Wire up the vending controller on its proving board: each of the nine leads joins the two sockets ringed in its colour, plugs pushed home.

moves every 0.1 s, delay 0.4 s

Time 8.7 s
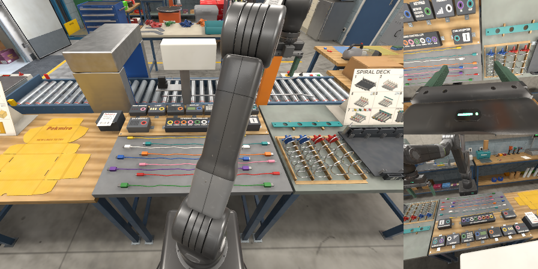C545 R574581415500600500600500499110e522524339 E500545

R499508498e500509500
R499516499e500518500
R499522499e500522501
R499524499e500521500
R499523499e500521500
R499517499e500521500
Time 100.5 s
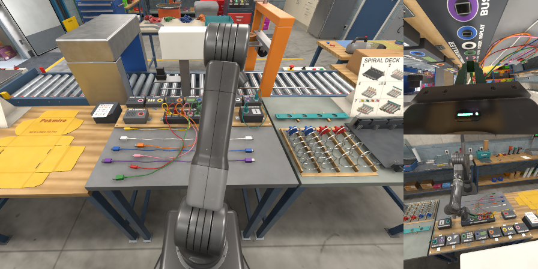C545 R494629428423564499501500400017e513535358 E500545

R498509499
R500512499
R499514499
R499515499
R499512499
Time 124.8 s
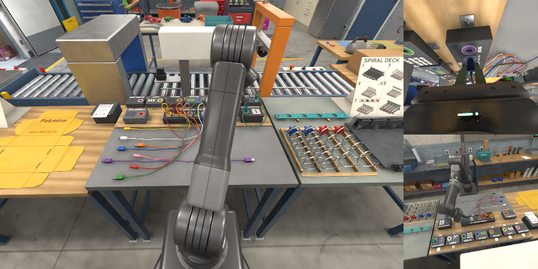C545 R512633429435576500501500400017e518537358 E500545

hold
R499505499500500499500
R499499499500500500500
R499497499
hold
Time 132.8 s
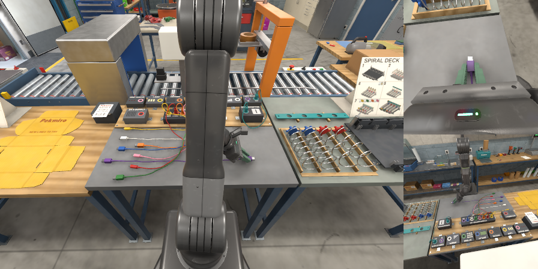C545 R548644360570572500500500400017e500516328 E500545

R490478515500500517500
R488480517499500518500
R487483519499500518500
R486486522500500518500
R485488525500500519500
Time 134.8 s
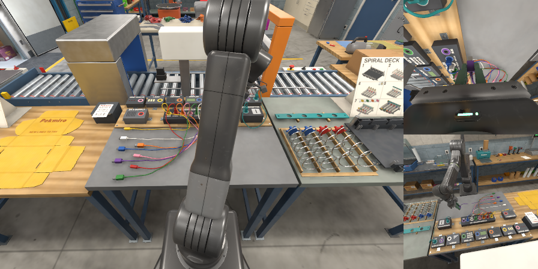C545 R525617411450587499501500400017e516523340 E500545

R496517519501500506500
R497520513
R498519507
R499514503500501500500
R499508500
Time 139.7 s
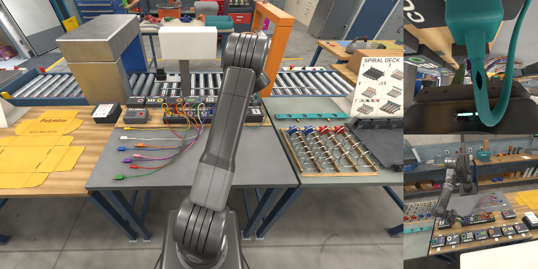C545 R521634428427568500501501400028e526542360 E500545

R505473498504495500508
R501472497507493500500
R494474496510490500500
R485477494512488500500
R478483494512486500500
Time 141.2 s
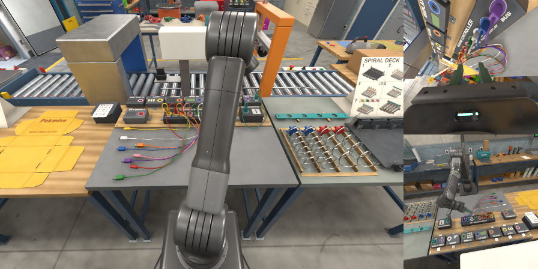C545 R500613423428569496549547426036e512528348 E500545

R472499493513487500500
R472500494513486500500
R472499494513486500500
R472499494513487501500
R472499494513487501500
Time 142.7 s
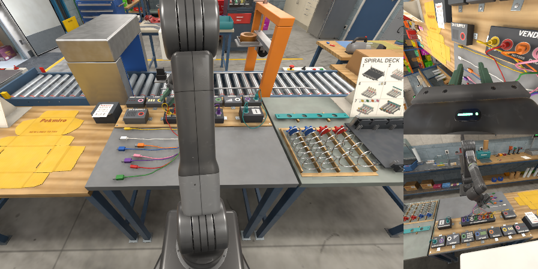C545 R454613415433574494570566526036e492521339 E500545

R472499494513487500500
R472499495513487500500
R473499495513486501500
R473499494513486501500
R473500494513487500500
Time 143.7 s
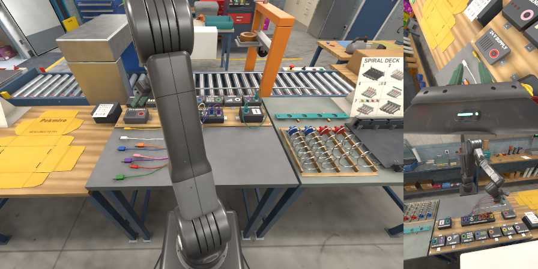C545 R423613410435576496539538584036e479520334 E500545

R480517496513487500500
R484521496513487501500
R489524497511488501500
R494526498509491500500
R497527499506494500500
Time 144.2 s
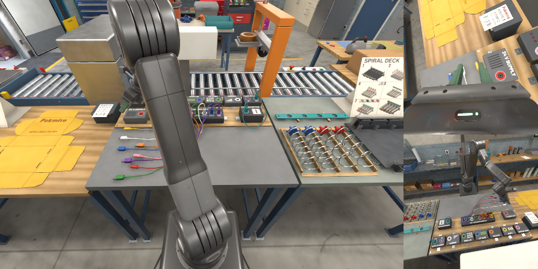C545 R409619408436577498515515598036e472522335 E500545

R499526498503497500500
R501522498501499500500
R501514499
R501507500
R501502499
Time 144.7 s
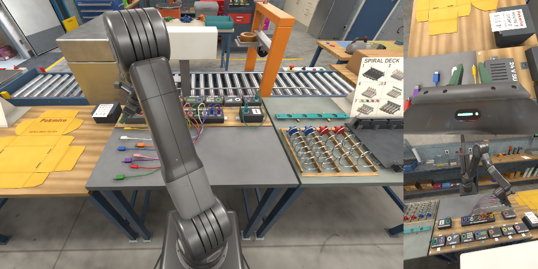C545 R405634408436577499500501600036e467527341 E500545

hold
hold
hold
hold
hold
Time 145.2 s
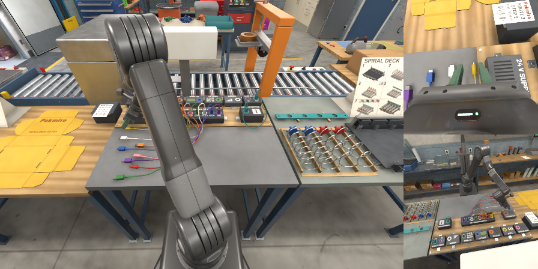C545 R405639407436577499500500600036e466529343 E500545

R502499500
hold
R502499499
hold
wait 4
R501503499
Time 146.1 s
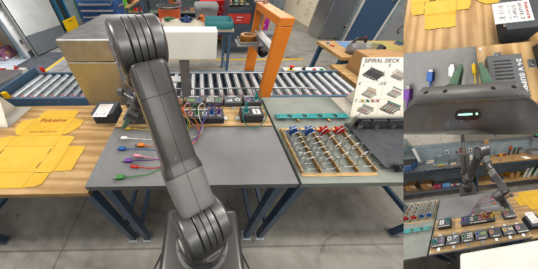C545 R406639408436577499500500600036e467529343 E500545

R500508499500499500500
R500513499
R501514499501499500500
R501511499
R501506499
R501503499
R501500498
R501500496
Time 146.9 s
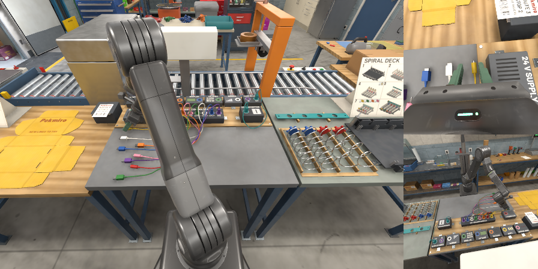C545 R406645407436577499498500600036e465532347 E500545

R501500493
R501500490
R501500490499500500488
R501501493
R501502496
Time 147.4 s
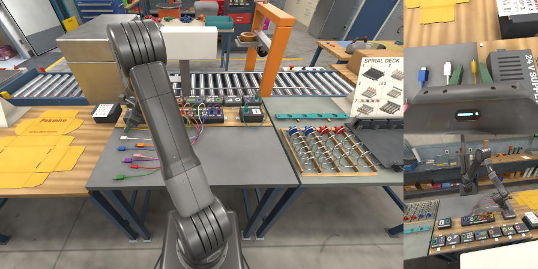C545 R405646407436577500498499600036e465532346 E500545

R501502497
R501502498
hold
hold
R501499499500500500476
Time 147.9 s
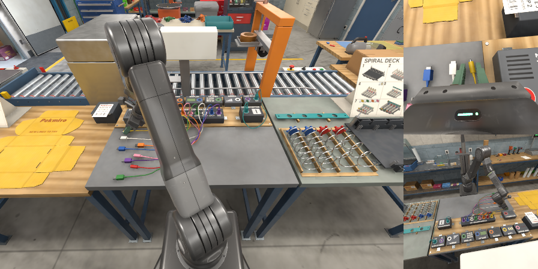C545 R406647404436577499498500600024e465531346 E500545

hold
hold
hold
hold
hold
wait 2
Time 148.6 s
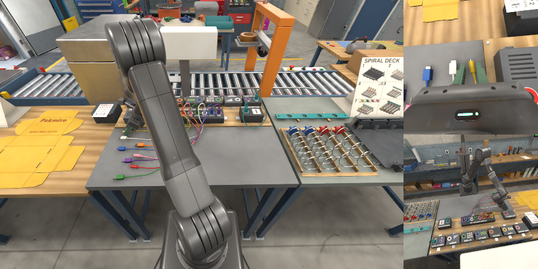C545 R406648403436577499498500600013e465531346 E500545

R502493499
R504485499
R507476498501499497500
R509470498502499494500
R510468498502498490500
R512468498503497486500
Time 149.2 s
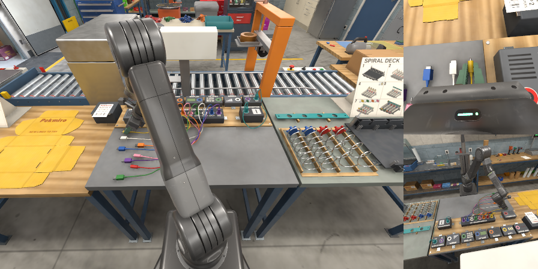C545 R406646403436577499498500600013e466530344 E500545

R513468499504497483500
R513468501504497482500
R513469504503497482500
R514470509503497482500
R515473515504497482500
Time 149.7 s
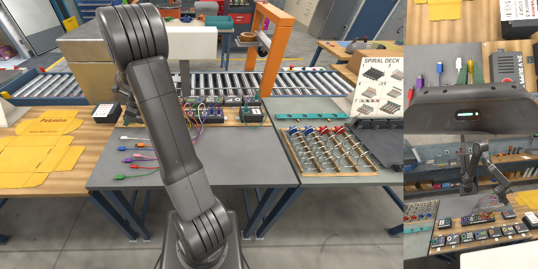C545 R411630403451587500494497600013e468522332 E500545

R516477521504497482500
R516483526504497482500
R515489530504497482500
R514494532504497482500
R513497533504497483500
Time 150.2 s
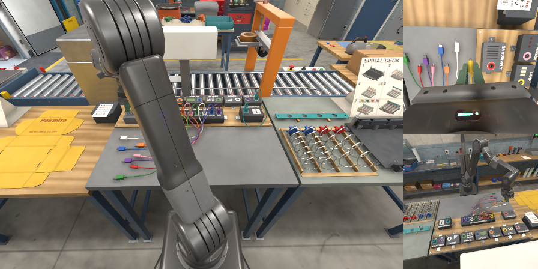C545 R419614408483598504487494599013e466521329 E500545

R513498533504497483500
R513498533504497482500
R513498533504497482500
R513498533504497482500
R513499533504497482500
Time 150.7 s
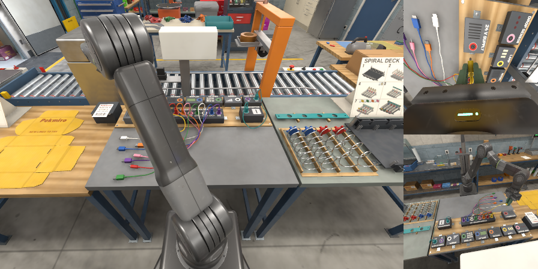C545 R427609426517598510479493598013e457532341 E500545

R512501533504497482500
R512505531504496482500
R512511529504496482500
R510517525504497484500
R508523520503498486500
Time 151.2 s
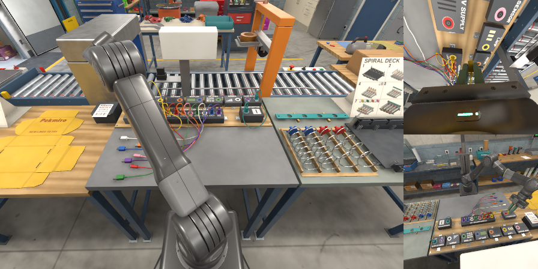C545 R433609445548586518472496596013e447549355 E500545

R506527513502498490500
R504529508502498494500
R503526503
R502522500
R501515499
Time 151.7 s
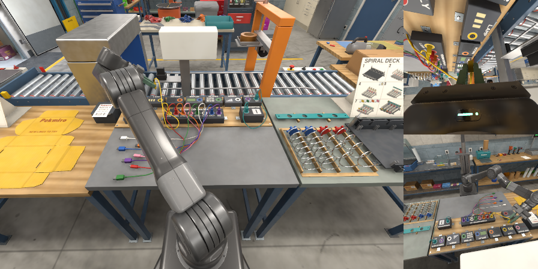C545 R438618459570567525466500594013e441568365 E500545

R501509499
R501504499
hold
hold
hold
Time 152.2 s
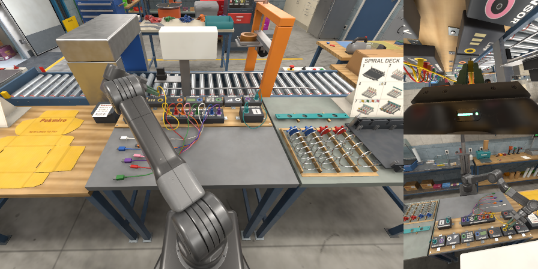C545 R439631460572564527465500594013e440573367 E500545

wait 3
R502502499500501499500
R503506500500501498500
R503508501500500498500
R503507500
R502507499
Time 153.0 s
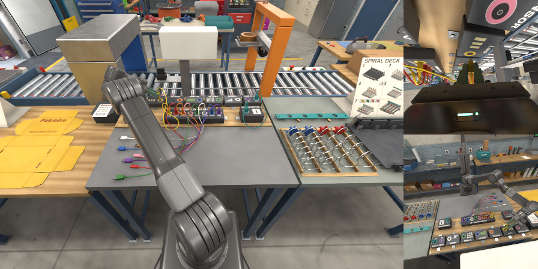C545 R439632460572564527465500594013e440574367 E500545

R501508499
R501512499
R501514499
R501514499
hold
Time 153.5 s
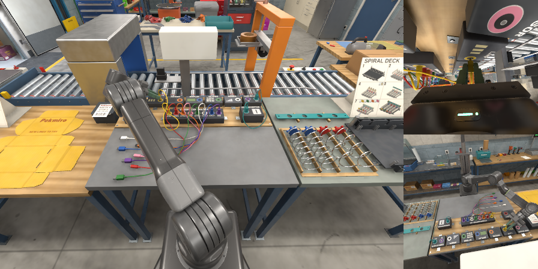C545 R440635461574562527465501594013e439576368 E500545

R502510499499500502500
hold
hold
R501503499499500501500
R501498499500500500500
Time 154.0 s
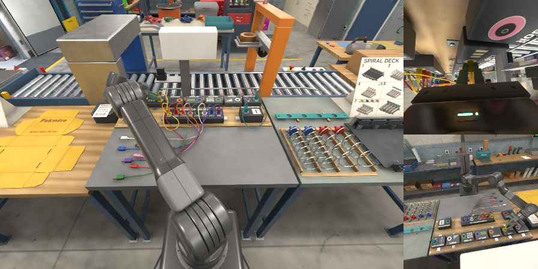C545 R439637461574561528465500594013e439577369 E500545

R501497499
hold
hold
R501497499501500500511
hold
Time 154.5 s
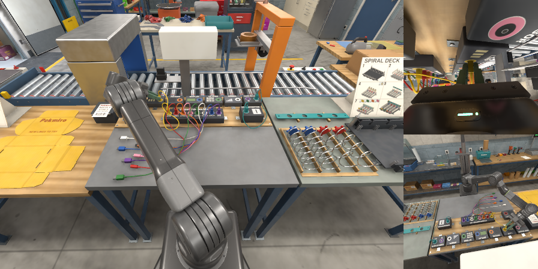C545 R440636461575561527465500594013e439576368 E500545

hold
hold
hold
hold
R500497498
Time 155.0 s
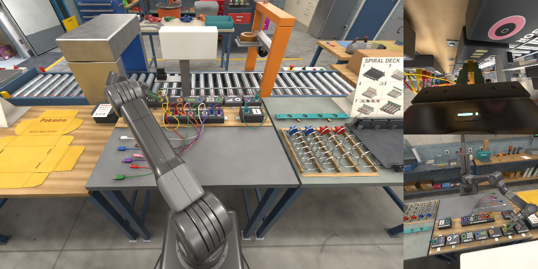C545 R440636461574561528465499594019e439576367 E500545

R498490498
R494480496499500501500
R490470494499500503500
R487464489499501507504
R486462483498502511500
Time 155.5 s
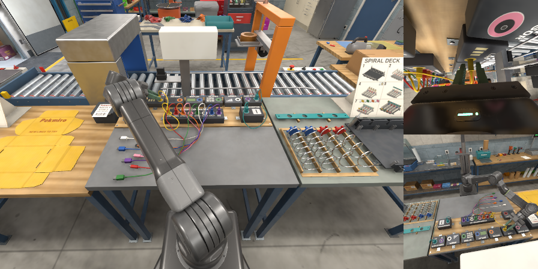C545 R439634460574561528465499594024e439575367 E500545

R486466475497502515500
R488473465496502517500
R491482458496502517500
R494492454496502518500
R496498452495502518500
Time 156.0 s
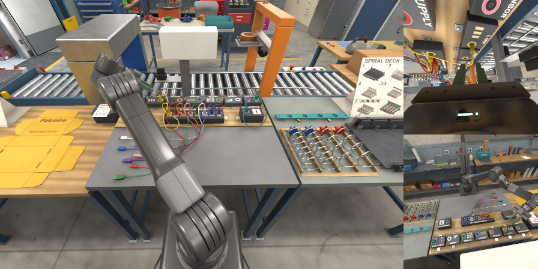C545 R432617453564573524468497595024e440563360 E500545

R497500451495502518500
R497502451495502518500
R497502451496502518500
R497502451496502518500
R497501451495502518500
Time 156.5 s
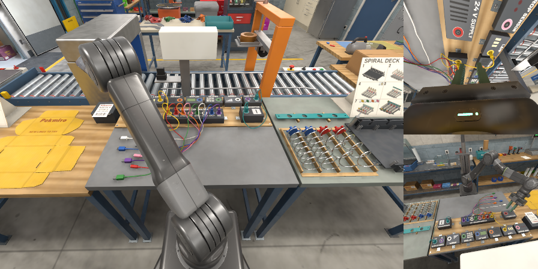C545 R428612429537591516472494596028e451536342 E500545

R497501452495502518500
R497500452496502518500
R497500451496502518500
R498500451495502518500
R498500452495502518500
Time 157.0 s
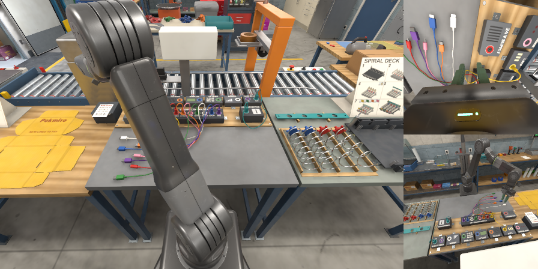C545 R425614402504600508478493597028e466519324 E500545

R497499453495502518500
R497499452495501517500
R497499452496501517500
R497500452496502518500
R498502453495502518500
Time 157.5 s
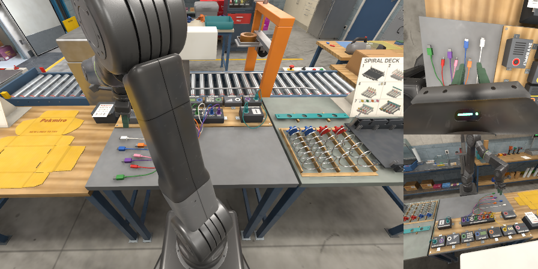C545 R423614376470595501485494599028e481510306 E500545

R498509456495501518500
R497519461496501518500
R497528470496501516500
R498536480496501513500
R499537489497501510500
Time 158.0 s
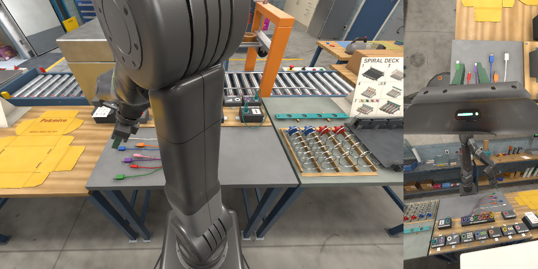C545 R420616350440580496490497599028e493507292 E500545

R499532497499501506500
R500524500
R501516499
R501508499499499500500
hold
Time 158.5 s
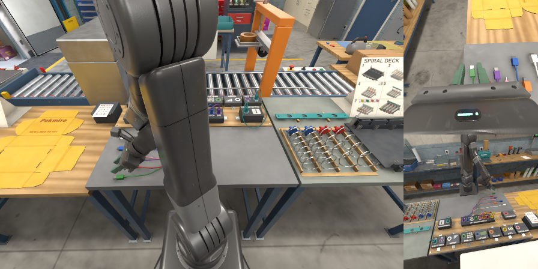C545 R419634340424565495493499600028e484510308 E500545

hold
hold
hold
hold
hold
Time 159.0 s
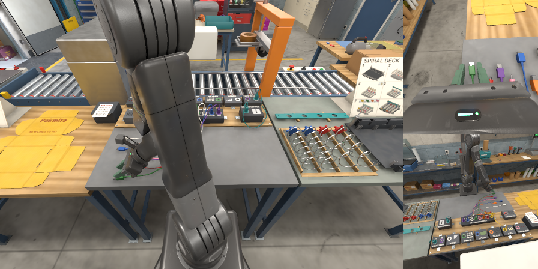C545 R419638340424565494492500600028e480512314 E500545

hold
hold
R500501500
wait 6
R501505500
R501510500
R500515500
R500518500
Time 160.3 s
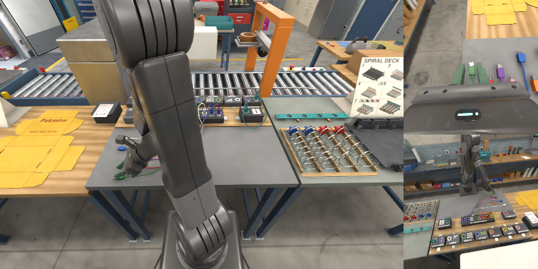C545 R419639340424565494492500600028e480512314 E500545

R500515501
R501508500
R501503500
hold
hold
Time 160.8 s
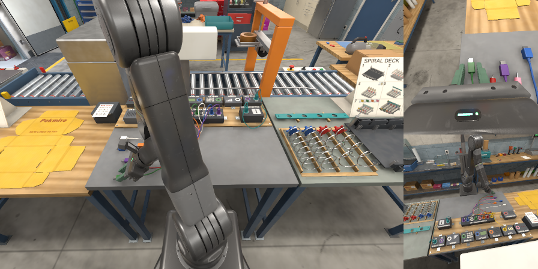C545 R419647340424565494492500600028e475517324 E500545

R500499499500499500472
hold
hold
hold
hold
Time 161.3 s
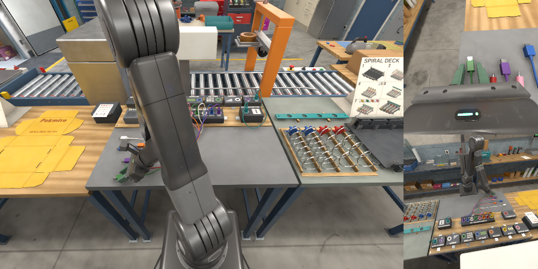C545 R419647340424565493492500600028e474517326 E500545

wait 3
R502494500
R504486501
R508474503501500499500
R512465506501500498500
R520461510500500497500
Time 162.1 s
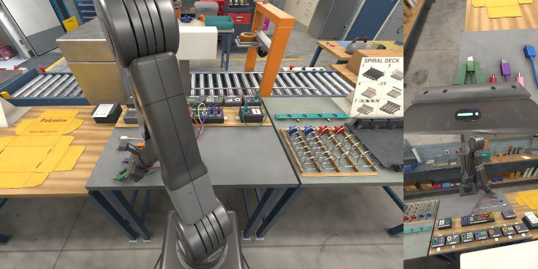C545 R419647340424565493491500600017e475517324 E500545

R528462515500501495500
R536468520501501493500
R541476522501500492500
R545485524500500490500
R547491525500501488500
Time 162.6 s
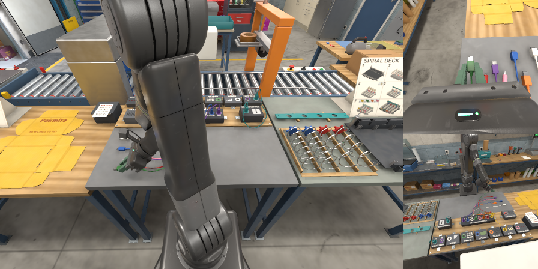C545 R426631344426567493491500600017e490509302 E500545

R548493526501501487500
R548493526501500486500
R549494526501500484500
R549494526501501482500
R549493526501501482500
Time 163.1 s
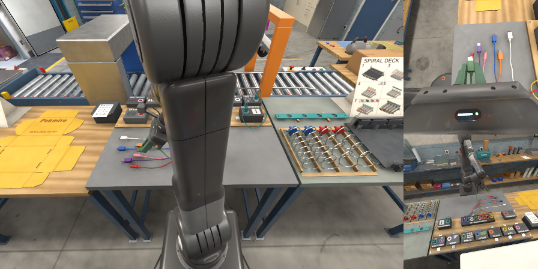C545 R450620356440580495493501600017e496507293 E500545

R550493526501500482500
R550493526501500481500
R550493526501501481500
R549492527501500481500
R547493529501500481500
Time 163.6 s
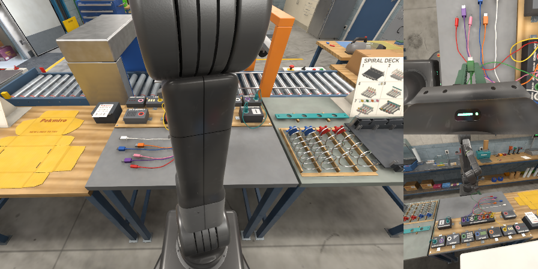C545 R477616370467594497494501600017e496508296 E500545

R543494535501501481500
R537495540501500481500
R529496545501500481500
R522497549501500482500
R514499552501500482500
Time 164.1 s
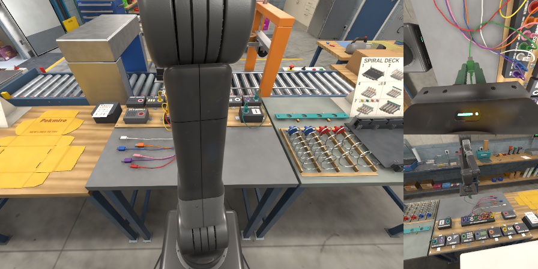C545 R504611385501600499497502600017e496509307 E500545

R509500553501500483500
R506500553501500484500
R506500552501500486500
R505500552501500488500
R505500552501500489500
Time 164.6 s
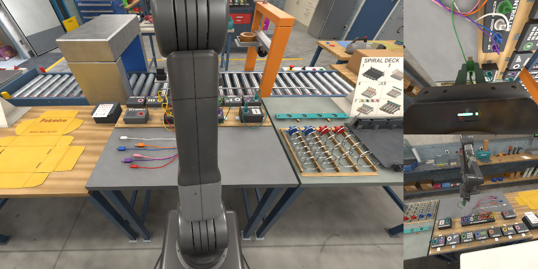C545 R517609411535594499498501600017e492517331 E500545

R505502551501500490500
R504506549501500492500
R504516544501500494500
R504526536501500495500
R503532524501499496500
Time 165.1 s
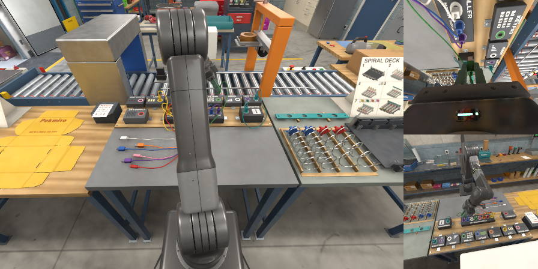C545 R521608441556583500499501600017e487533356 E500545

R501532513
R500527505
R500522501500500500500
R500515499
R500509499
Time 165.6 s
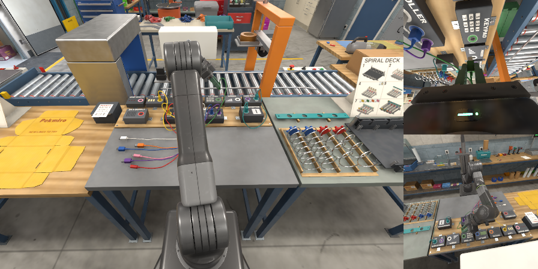C545 R523621460564577500499500600017e485552372 E500545

hold
hold
hold
hold
hold
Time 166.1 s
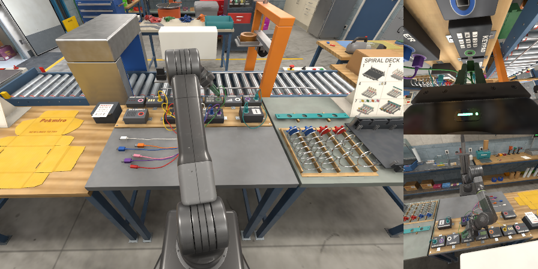C545 R523630461564576500499500600017e485555375 E500545

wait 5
R501503498500500501500
R501506499500500502500
R502507499
R502508499
R501510499
R500511499
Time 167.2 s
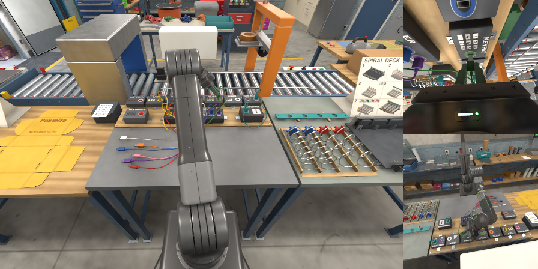C545 R523632461563577500499500600017e485555375 E500545

R500514499
R501514499
R501515499
hold
hold
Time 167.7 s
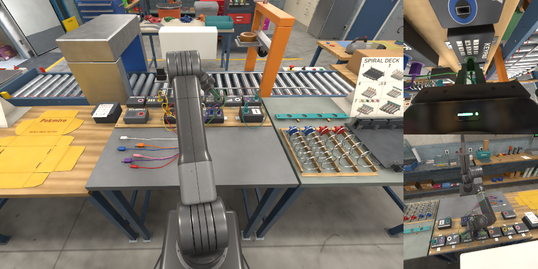C545 R523635462564577501499499600017e485557377 E500545

R501503499500500501500
R500498499500500500500
R500497499
hold
hold
